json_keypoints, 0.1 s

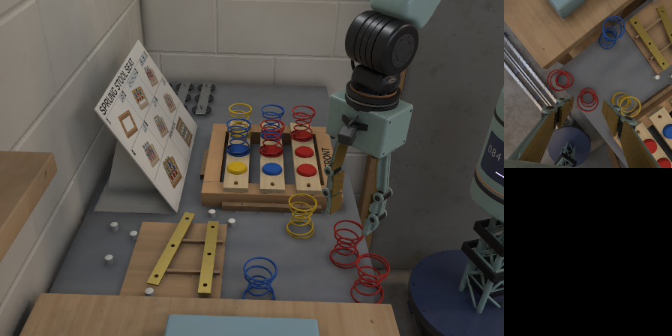R 723 251 975, 0 0 -100, 46 -89 0, 75. Base. Camera 1137 931 1575, -24 -80 -55, -96 28 2
{"arm": {"points": [722.3, 251.5, 1095.1, 700.8, 293.1, 975.0, 744.5, 209.3, 975.2]}, "base": [0.0, 0.0, 0.000]}

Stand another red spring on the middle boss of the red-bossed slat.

{"arm": {"points": [722.3, 251.4, 1091.7, 700.7, 293.1, 971.6, 744.4, 209.3, 971.8]}, "base": [0.0, 0.1, 0.000]}
